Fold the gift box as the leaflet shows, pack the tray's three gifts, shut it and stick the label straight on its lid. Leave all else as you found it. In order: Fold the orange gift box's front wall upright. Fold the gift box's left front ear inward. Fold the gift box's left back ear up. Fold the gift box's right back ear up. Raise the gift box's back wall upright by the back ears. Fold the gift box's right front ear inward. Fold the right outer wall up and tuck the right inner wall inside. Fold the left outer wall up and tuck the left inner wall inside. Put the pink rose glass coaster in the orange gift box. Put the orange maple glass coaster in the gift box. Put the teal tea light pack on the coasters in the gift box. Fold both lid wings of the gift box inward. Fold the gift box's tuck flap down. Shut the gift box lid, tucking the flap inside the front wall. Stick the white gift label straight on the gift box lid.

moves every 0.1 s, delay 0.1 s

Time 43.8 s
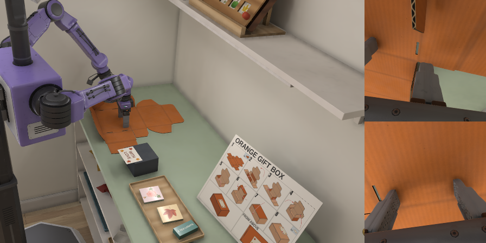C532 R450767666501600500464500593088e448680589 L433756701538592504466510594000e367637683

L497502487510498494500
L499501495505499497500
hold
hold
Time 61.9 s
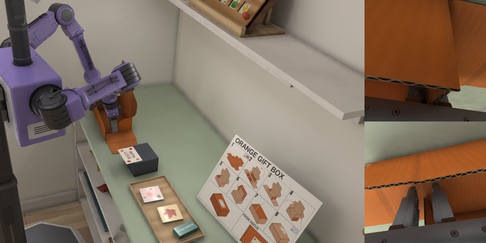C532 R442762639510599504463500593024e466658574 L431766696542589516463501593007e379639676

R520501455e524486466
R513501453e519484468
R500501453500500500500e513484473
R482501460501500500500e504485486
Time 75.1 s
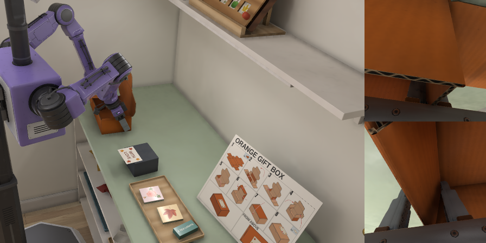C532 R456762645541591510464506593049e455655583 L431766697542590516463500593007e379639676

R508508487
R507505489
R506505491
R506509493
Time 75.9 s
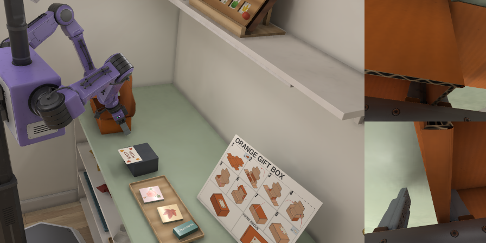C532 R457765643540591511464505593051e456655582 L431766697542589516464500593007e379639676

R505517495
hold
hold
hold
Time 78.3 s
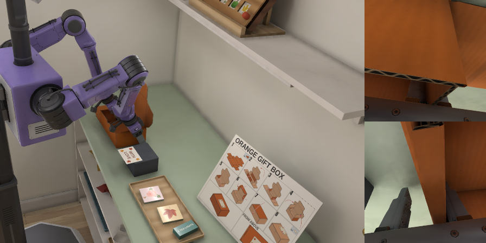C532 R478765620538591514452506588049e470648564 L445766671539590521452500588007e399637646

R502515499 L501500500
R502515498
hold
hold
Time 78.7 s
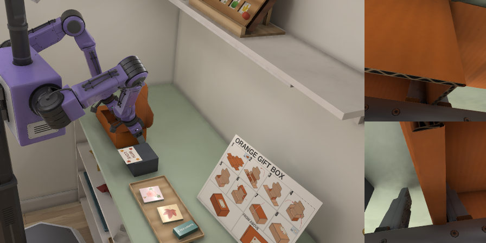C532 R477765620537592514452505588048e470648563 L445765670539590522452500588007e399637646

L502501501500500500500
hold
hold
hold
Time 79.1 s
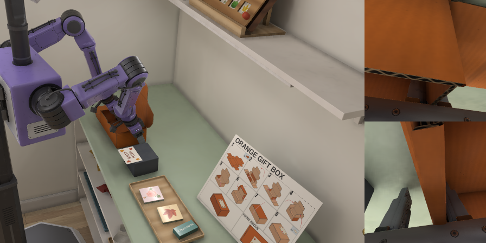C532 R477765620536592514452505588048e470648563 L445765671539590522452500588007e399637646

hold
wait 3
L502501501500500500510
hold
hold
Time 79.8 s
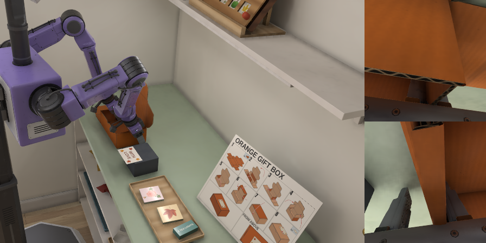C532 R477765620536592514452505588048e470648563 L445765671539590522452500588017e399637646

hold
hold
L502489500498501502500
L502469500497501504500
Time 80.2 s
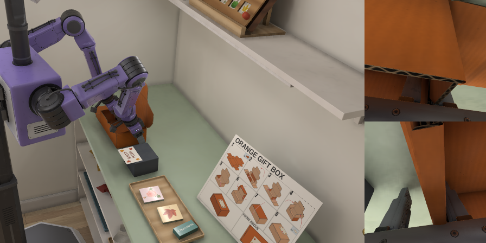C532 R477765620536592514452505588048e470648563 L445765671539590522452500588017e399636646

L499454504495501508500
L493451508494501510500
L482462518493500511500
L470480529493500511500
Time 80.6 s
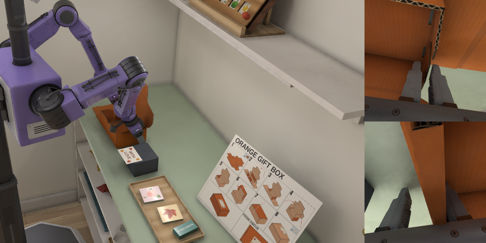C532 R477765620536592514452505588048e470648563 L443749672531594516453500588017e389623646

L464497538494500511500
L465509543494500511500
L469515545494499511500
L472519547494499510500
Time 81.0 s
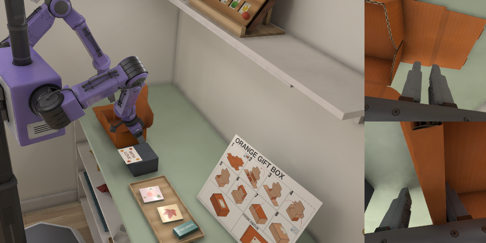C532 R477765620536592514452505588048e470648563 L430747686518598509453501588017e382624659

L474521547495500510500
L474522547495500510500
L480518536496500508500
L490510520
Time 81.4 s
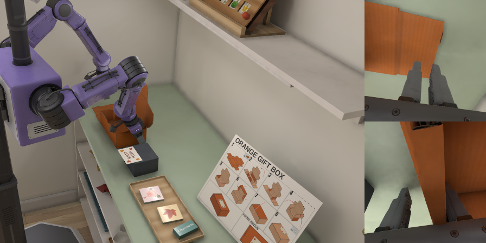C532 R477765620536592514452505588048e470648563 L420754704505600502452501588017e380633671

hold
hold
hold
hold
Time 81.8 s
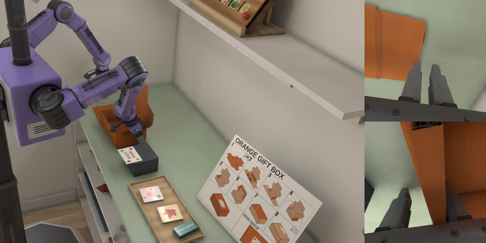C532 R477765620536592514452505588048e470648563 L418756706503600501452501588017e380634672

hold
hold
L504501501
hold
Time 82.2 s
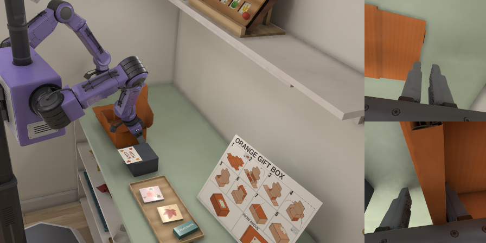C532 R477765620536592514452505588048e470648563 L419756707503600501452500588017e380634672

L504501501
hold
hold
L501503501
L498514505499500501500
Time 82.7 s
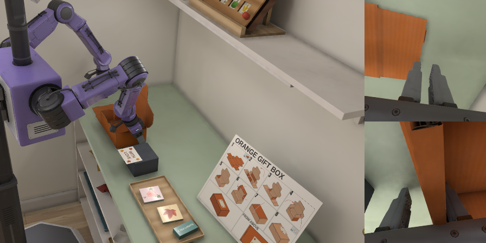C532 R477765620536592514452505588048e470648563 L419756707503600501452500588017e380634672

L495526509499500503500
L495531509
L497528506
L500520502
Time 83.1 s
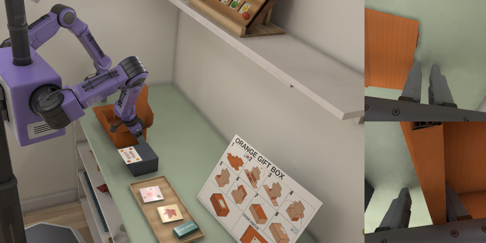C532 R477765620536592514452505588048e470648563 L417765709500600500452500588017e382642675

L502514499
L505507497
L506504495
L506503494
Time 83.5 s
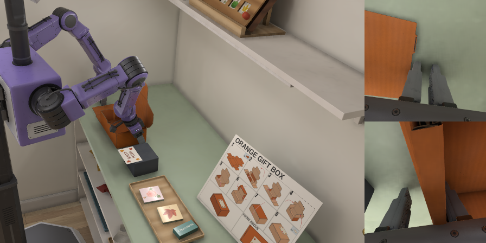C532 R477765620536592514452505588048e470648563 L417768709500600501453500588016e384644675

L506503494
L505501495
L505498496
L505493496
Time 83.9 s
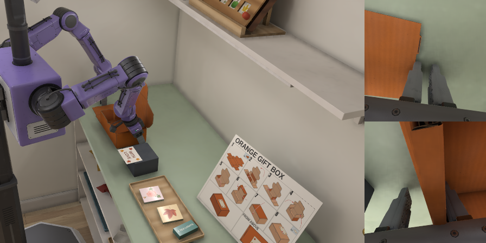C532 R477765621536592514452505588048e470648563 L418768708500600501452499588015e384643674

L505487496
L506482494
L507479492
L509477489
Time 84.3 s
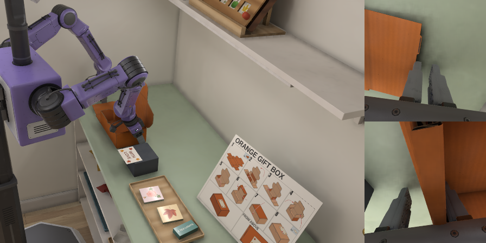C532 R477765621536592514452505588048e470648563 L418762707500600501452499588015e383639672

L511476486
L513477482
L516479478
L518485474
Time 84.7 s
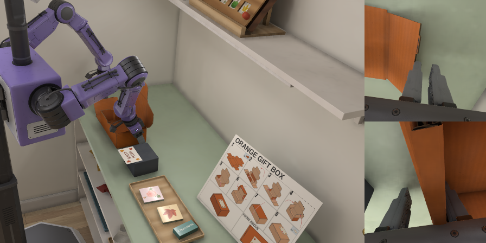C532 R477765620536592514453505588048e470648563 L421752701500600501452499588016e383631667

L520492470
L521502469
L520510471
L514509481
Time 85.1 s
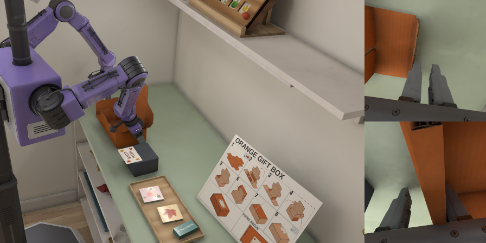C532 R477765620536592514453505588048e470648563 L427751690500600501452499588017e386629661

L508506491499500501500
hold
hold
hold
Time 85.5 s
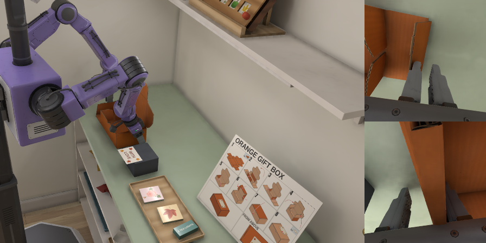C532 R477765620536592514453505588048e470648563 L429752688500600500452500588017e388630660

Le503500496
Le508500489
Le512501483
Le514502480
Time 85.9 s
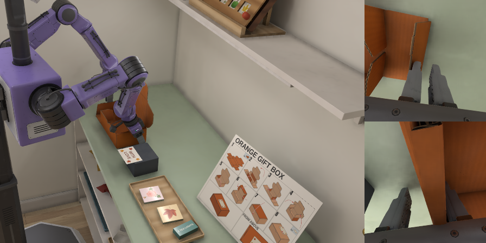C532 R477765620536592514453505588048e470648563 L429752688500600500452500588017e390630656

Le514503479
L499507505500500500532
L493519515501500501500
L490530521502500502500
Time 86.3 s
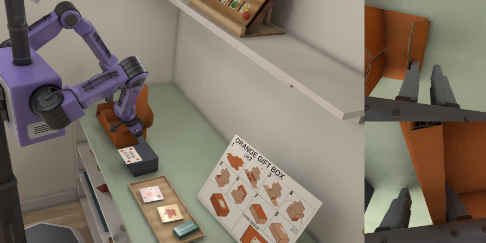C532 R477765620536592514453505588048e470648563 L428754689500600501452499588049e394633653

L491536519
L496533512
L499526505
L502518501
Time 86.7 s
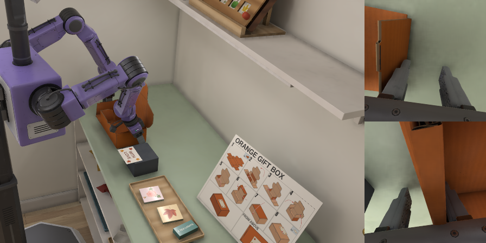C532 R477765620536592514453505588048e470648563 L425766695499600502452498588048e396641658

L504511498
L505506496
L506504494
L507503493499500500500
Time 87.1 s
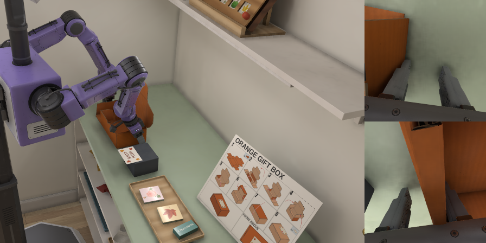C532 R477765620536592514453505588048e470648563 L425767694499600502452497588047e397643658

L506501494498500499500
L506498494496500498500
L506494494493500496500
L507490493490500494500
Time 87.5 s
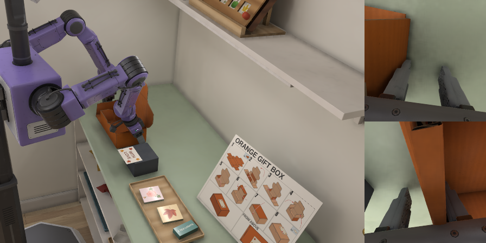C532 R477765620536592514452505588048e470648563 L425766694500600499452501588046e395641661

L508487491487500493500e478491522
L509485489486500492500
L511482486485500491500
L513482483485500491500
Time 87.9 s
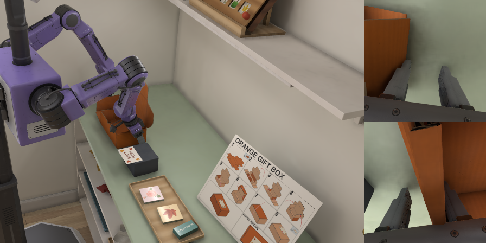C532 R477765620536592514452505588048e470648563 L426760692509598483453519586046e386638669

L515484481486500492500
L516487479487500493500
L516491478488500494500
L515492480491500495500
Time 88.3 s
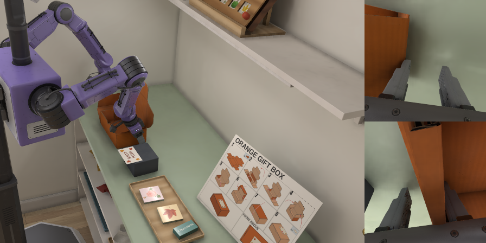C532 R477765620536592514452505588048e470648563 L429754686518593467456538581048e379636675

L513488483
L512485485
L512483484
L514485482
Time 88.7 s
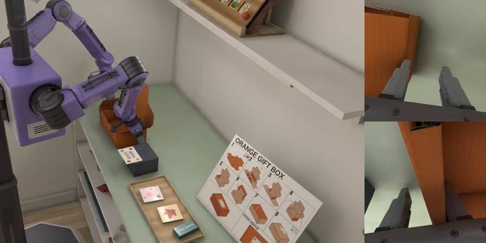C532 R477765620536592514452505588048e470648563 L433748679520591463457542580048e378633673

L514489480499500500500
R503514500 L516495478
L517500476
R504514498 L517506477
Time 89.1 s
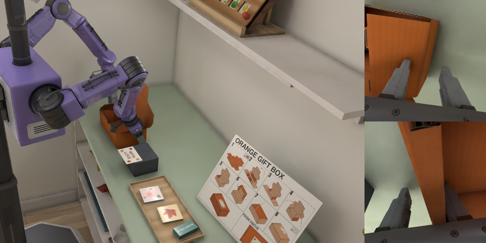C532 R477766620536592514452505588048e470648563 L438745671520591463457542580048e380630669

L516512479
L513516486503500501500
L510515493509499502500
L509514499516499503500
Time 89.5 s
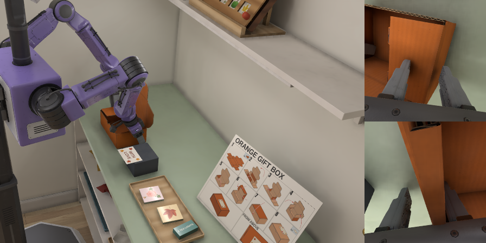C532 R477766620536592514452505588048e470648563 L441750664520592467456538581049e385632665

L509513502520498503500
L510513505521498502500
L510514507521498500500
L511513510520498497500
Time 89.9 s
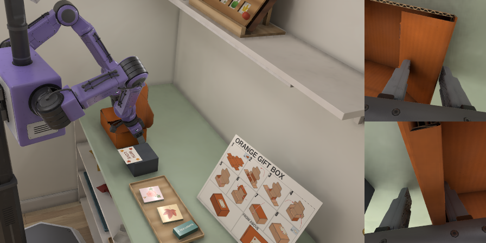C532 R477766620536592514452505588048e470648563 L444754665519598492454516587049e393630650

L511510512519498494500
L511508513517498492497
L510510516516498491500
L507514516514499493500
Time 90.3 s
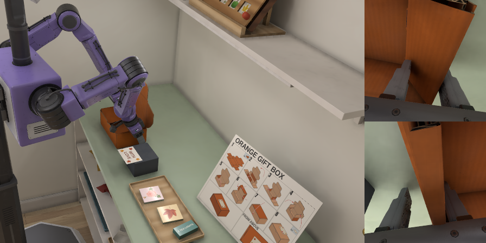C532 R477766620536592514452505588048e470648563 L448757669529595515453501588046e397632642

L504518515511499496500
L501518513507499498500
L497517514504499500500
L494513515
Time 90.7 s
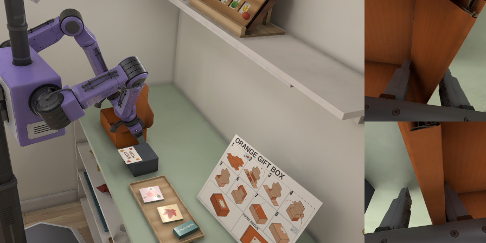C532 R477766620536592514452505588048e470648563 L448762674533591525451494587047e400636642

L494509516
L494506514
L495505513
L496506511
